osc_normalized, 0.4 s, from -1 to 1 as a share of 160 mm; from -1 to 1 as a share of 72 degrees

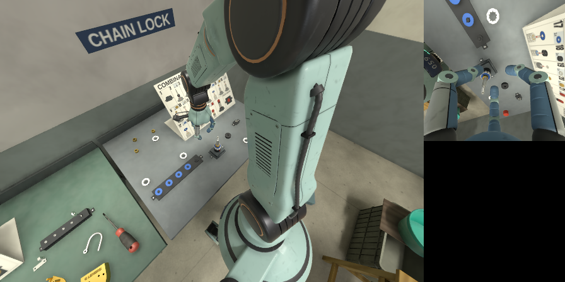R 348 -103 161, -1 -1 -100, 53 -85 0, 46, tips 0 -31 146, 27 16 146, -27 15 147. Base. Camera 23 159 672, 41 -41 -82, -71 -71 0

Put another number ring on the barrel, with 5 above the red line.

[0.471, 0.370, -0.228, 0.001, 0.001, 0.060, 0.36, 0.000, 0.000, 0.000, 0.000, 0.000, 0.000, 0.000, 0.000, 0.000, 0.000, 0.000, 0.000]
